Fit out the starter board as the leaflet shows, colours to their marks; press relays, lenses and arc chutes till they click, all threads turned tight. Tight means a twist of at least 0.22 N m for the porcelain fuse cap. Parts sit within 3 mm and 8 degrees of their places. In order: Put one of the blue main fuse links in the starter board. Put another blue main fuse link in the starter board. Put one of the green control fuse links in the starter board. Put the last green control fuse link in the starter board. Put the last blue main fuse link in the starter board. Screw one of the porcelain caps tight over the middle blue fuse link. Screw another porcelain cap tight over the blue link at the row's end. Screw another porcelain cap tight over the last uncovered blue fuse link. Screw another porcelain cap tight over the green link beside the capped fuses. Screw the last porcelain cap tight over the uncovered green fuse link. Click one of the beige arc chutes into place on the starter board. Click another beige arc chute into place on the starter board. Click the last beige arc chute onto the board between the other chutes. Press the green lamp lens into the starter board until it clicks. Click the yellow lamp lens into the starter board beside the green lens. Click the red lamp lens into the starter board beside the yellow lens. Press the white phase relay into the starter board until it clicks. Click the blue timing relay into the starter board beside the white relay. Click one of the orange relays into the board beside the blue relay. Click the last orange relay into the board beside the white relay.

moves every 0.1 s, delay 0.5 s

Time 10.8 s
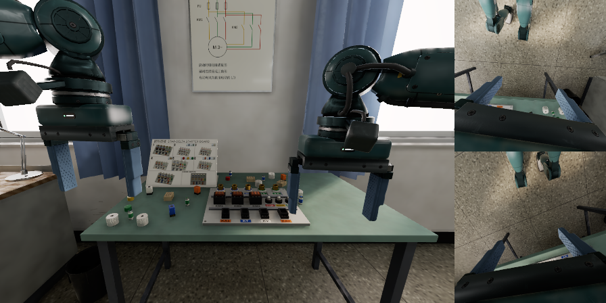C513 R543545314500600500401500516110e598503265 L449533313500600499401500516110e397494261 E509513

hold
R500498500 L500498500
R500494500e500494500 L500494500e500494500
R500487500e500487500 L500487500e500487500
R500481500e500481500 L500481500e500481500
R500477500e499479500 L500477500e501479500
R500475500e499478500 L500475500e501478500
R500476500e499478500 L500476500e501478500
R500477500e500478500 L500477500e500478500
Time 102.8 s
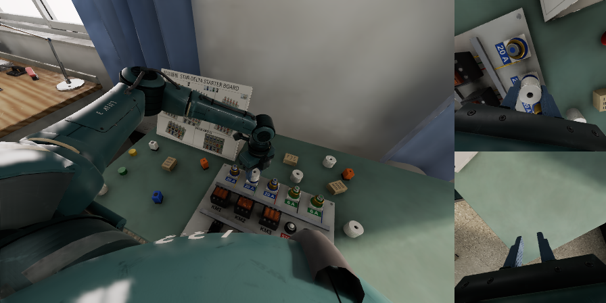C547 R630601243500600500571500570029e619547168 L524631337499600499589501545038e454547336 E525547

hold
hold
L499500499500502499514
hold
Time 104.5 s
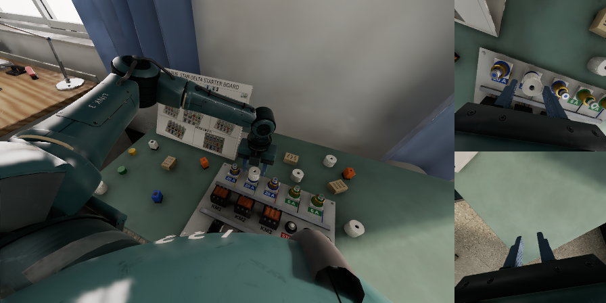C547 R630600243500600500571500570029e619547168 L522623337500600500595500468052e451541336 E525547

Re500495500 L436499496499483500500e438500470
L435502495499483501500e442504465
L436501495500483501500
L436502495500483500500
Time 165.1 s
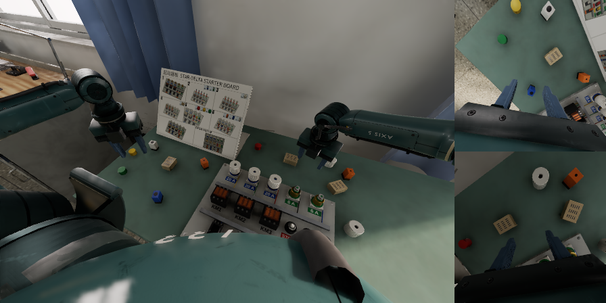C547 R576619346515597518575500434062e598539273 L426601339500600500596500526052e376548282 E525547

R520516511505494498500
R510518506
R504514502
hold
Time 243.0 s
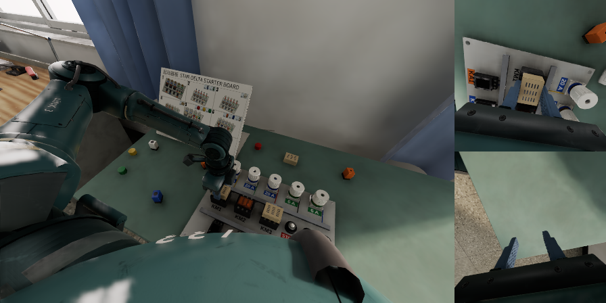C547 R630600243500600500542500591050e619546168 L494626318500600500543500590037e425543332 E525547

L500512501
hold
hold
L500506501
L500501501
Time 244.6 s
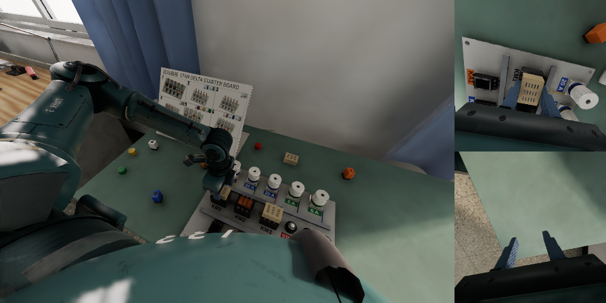C547 R630600243500600500542500591050e619547168 L494626318500600501543500590039e425543332 E525547

hold
L500494500
L500486500
L500481500
L500481499
L500484500
L500489500
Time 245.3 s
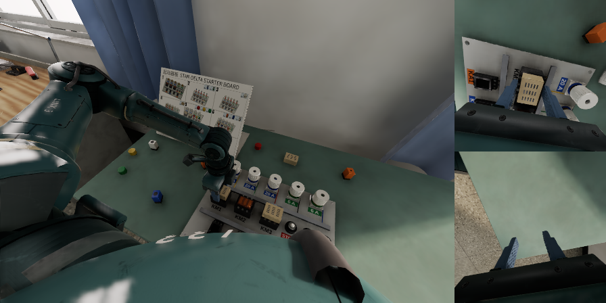C547 R630600243500600500542500591050e619546168 L494626318501600500543500590050e425543332 E525547

Le500494500
L500498500
hold
hold
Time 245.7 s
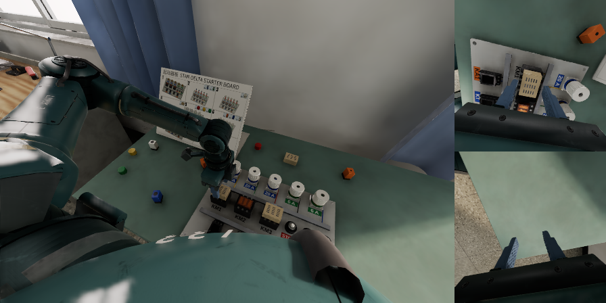C547 R630600243500600500542500591050e619546168 L494619318501600500543500590050e423540332 E525547

B500499499
B499497489
B496492472
B494488454
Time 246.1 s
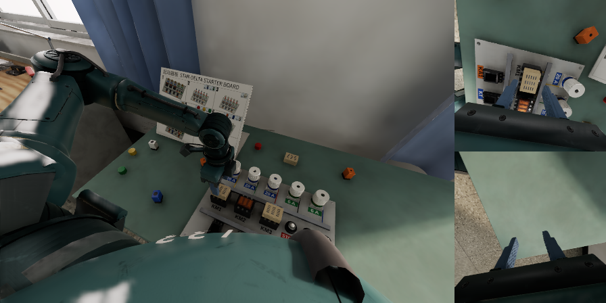C547 R630600243500600500542500591050e619546168 L494616318500600500543500590050e423538331 E525547

B492485445
B492485444
B494487454
B497492472
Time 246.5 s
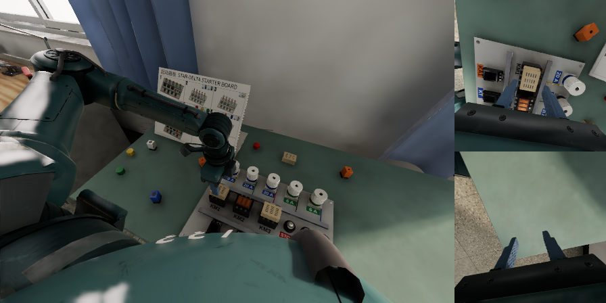C547 R630600243500600500542500591050e619546170 L494616318501600499543500590050e422538331 E525547

hold
hold
hold
hold
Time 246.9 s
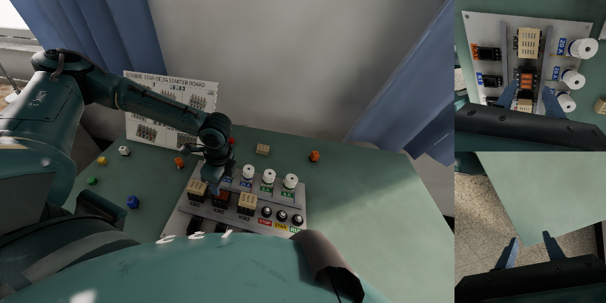C547 R630600243500600500543500591050e619547171 L494616318500600500543500590050e420538331 E525547

hold
hold
hold
L504500507500504500524
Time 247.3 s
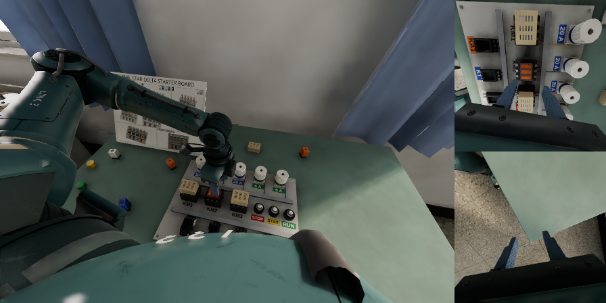C547 R630600243500600500542500591050e619547168 L494616318500600500543500590050e423538331 E525547

L508500515501510501500
L514500525502516502500
L519500533502521503500
L524499543503527503500
L528499550503532503500e531497507
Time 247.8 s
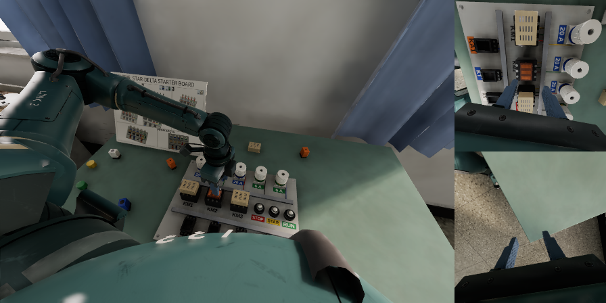C547 R630600243500600500542500591050e619546168 L494616318500600500543500590050e423538331 E525547

L530500554504535502500e534497506
L531500554505535502500
L532499555505535501500
L532499554505534501500
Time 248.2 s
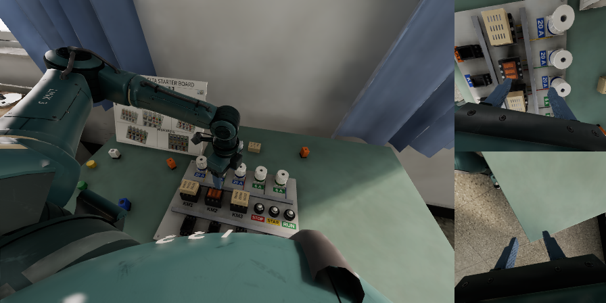C547 R630600243500600500542500591050e619546168 L500616328498600501561500579074e429537333 E525547

L530500553506534500500e533505500
L529501549506532500500
L525507542505527499500
L520516533504521499500
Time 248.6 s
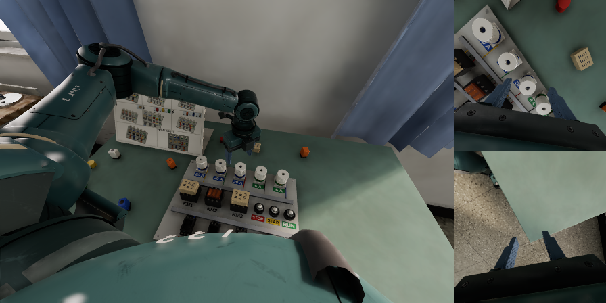C547 R630600243500600500542500591050e619546168 L512616349496600507591500542074e443537336 E525547

L512523522503513499500
L507526512502507500500
L502522504
L500516501
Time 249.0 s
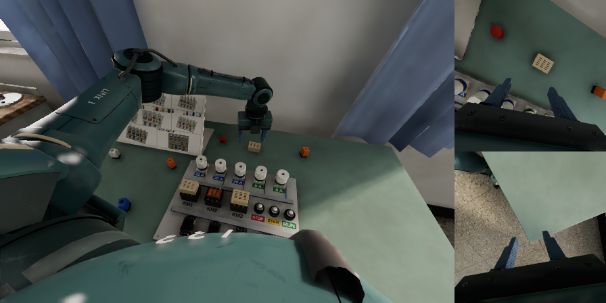C547 R630599243500600500542500591050e619546168 L525616370500599514600500495074e457539336 E525547

L500508501
L500503500
L500500500
hold
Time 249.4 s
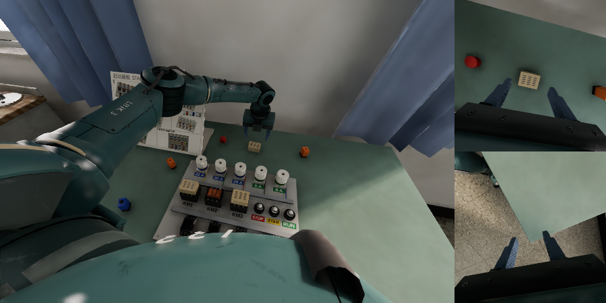C547 R630599243500600500542500591050e619546168 L531625380504599516597500474074e466547334 E525547

hold
hold
L500507500500500500490
L499514500
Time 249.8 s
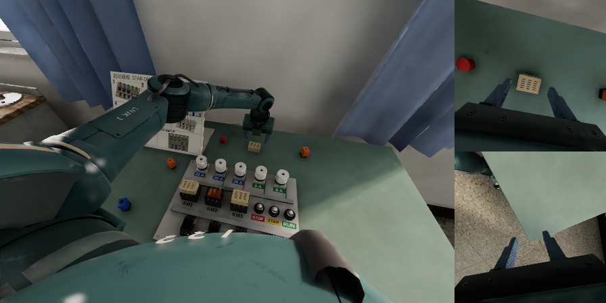C547 R630599243500600500543500591050e619546168 L531629380504599517596500473074e468550333 E525547

L499520500
L499520500e506509497
L499517499
L499511499
L500506500
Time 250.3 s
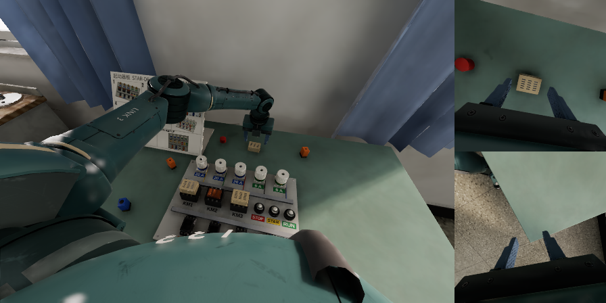C547 R630599243500600500543500591050e619547168 L531631380504599517596500474069e468550333 E525547

L500502500
hold
L500500500500500500460
L500500500500500500460
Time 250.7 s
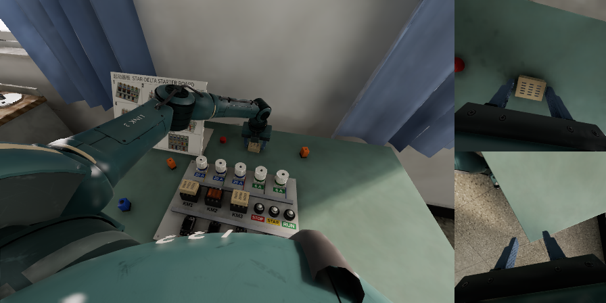C547 R630600243500600500542500591050e619546168 L530638380504599517596500473064e470555332 E525547

L500500500500500500460
L500500500500500500460
L500500500500500500490
L500500500500500500490
L500500500500500500490
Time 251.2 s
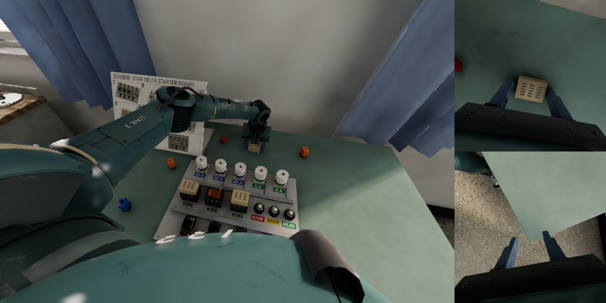C547 R630600243500600500542500591050e619546168 L530639380504599517596500474064e470556332 E525547

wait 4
L500490500
L500478500
L500462500
L499454498
L495454492e480469506
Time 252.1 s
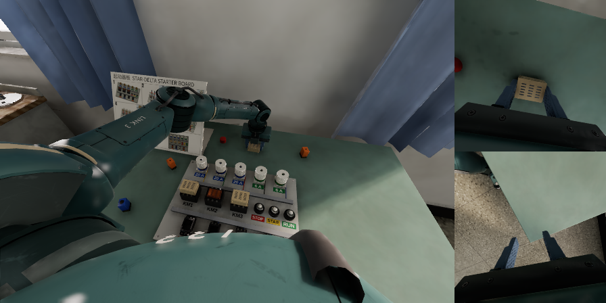C547 R630600243500600500542500591050e619546168 L530639380504599517596500473051e470556332 E525547

L489462483e475470506
L480477469
L472491456499499500500
L467499448
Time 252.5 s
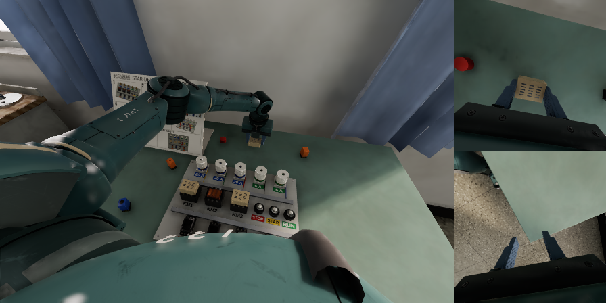C547 R630600243500600500542500591050e619546168 L530628380505598517596500474051e467551333 E525547

L465501445e456491497
L465501444499499500500e461491495
L465502443e464492493
L465502445499499501500
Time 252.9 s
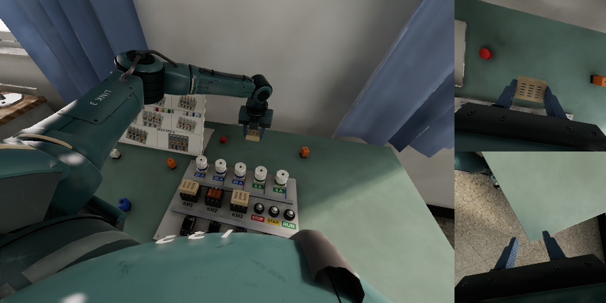C547 R630600243500600500543500591050e619546168 L524615371505598517596500474051e456540336 E525547

L465502445499499501500
L467501448
L470502453
L476507462
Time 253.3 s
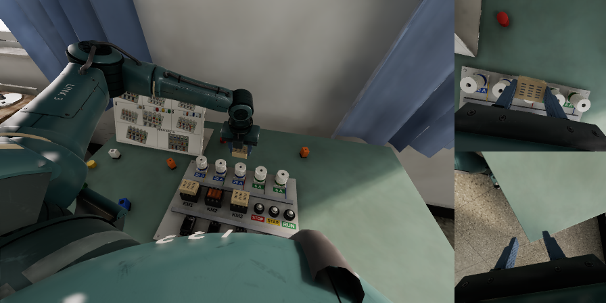C547 R630600243500600500542500591050e619547168 L510615349505598518597499475051e437536335 E525547

L483512473499499501500
L491514484
L496513493
L499508498
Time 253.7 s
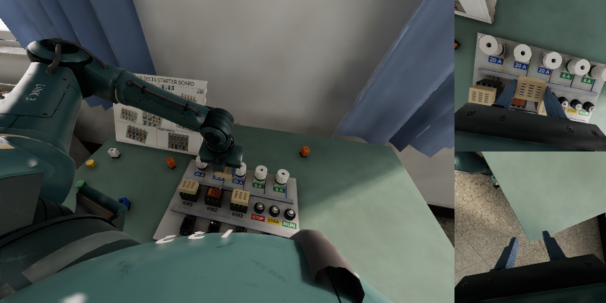C547 R630599243500600500542500591050e619547168 L496614327505598517597500476051e424534332 E525547

hold
hold
hold
hold
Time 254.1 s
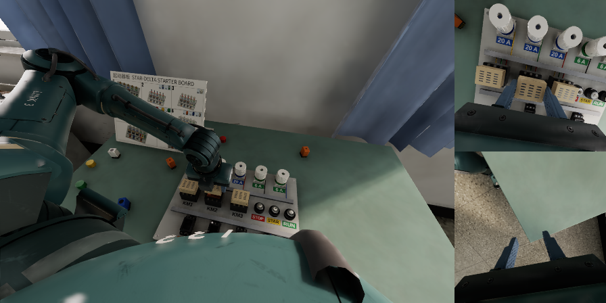C547 R630599243500600500543500591050e619547168 L490618317504599517597500477051e420537330 E525547

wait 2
L500506501
L500511501
L500512501500501500500
L500509500
L500505500
L500502500
hold
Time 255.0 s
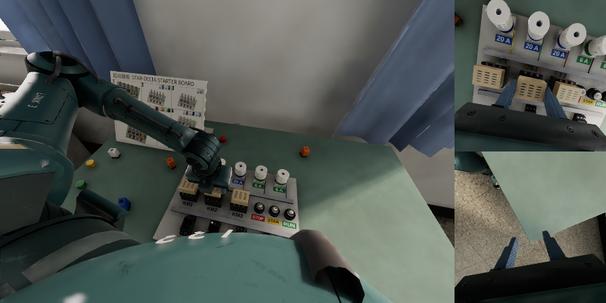C547 R630599243500600500542500591050e619546168 L489620317504599517597500477051e420539330 E525547

hold
L500504500
L500508500
L500510500e503501502
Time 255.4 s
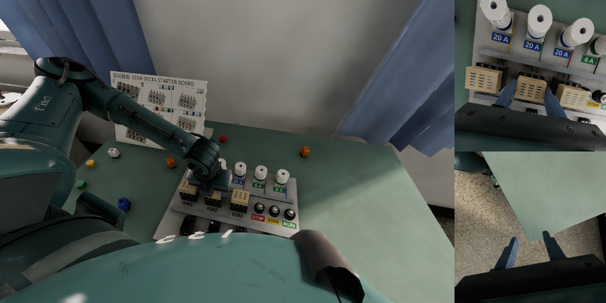C547 R630599243500600500542500591050e619546168 L489624317504599517597500476051e421541331 E525547

L500512500
L500512500
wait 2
L500506500
L500501500
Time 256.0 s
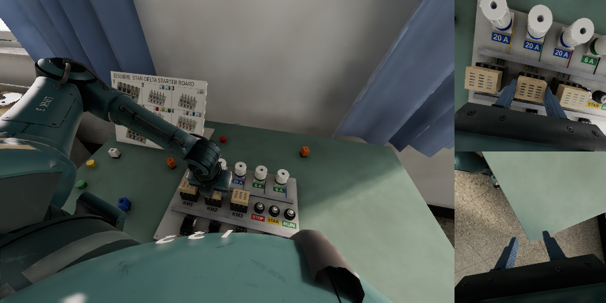C547 R630599243500600500542500591050e619547169 L490625318504598517597500476051e421541331 E525547

L500499500
L500498500
hold
hold
hold
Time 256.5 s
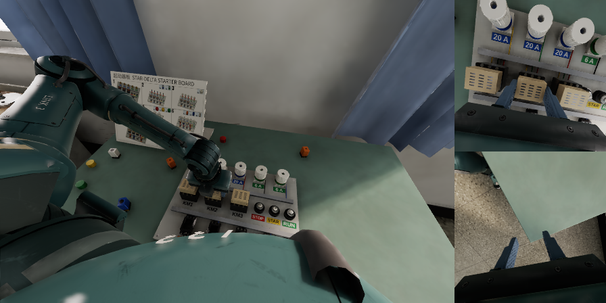C547 R630599243500600500542500591050e619546168 L489625317504598517597500476051e421540331 E525547

L500499500500500500513
hold
L500500500
hold
L500501500499500500500
hold
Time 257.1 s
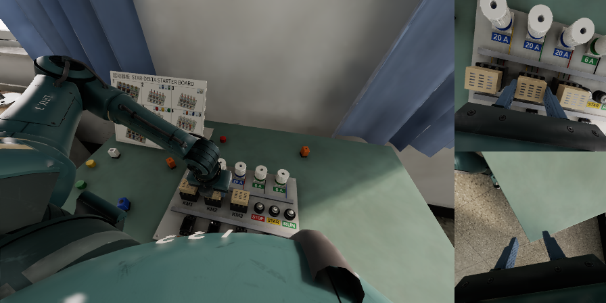C547 R630599243500600500542500591050e619547168 L489625317504598517597500476051e421540331 E525547

hold
hold
L499490500500499500500
L495481500500498500500
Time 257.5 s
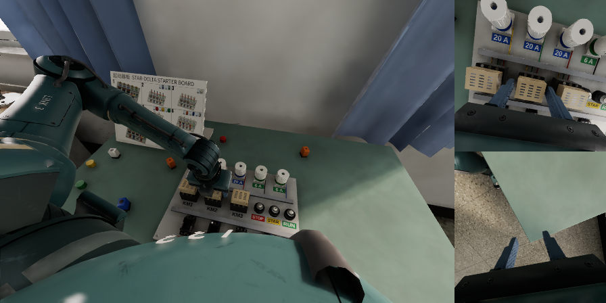C547 R630599243500600500542500591050e619547168 L489624317504598517597500476064e421540331 E525547

L483477501500495500500
L469480503499490500487
L453488505498485500500
L442496507497482500500
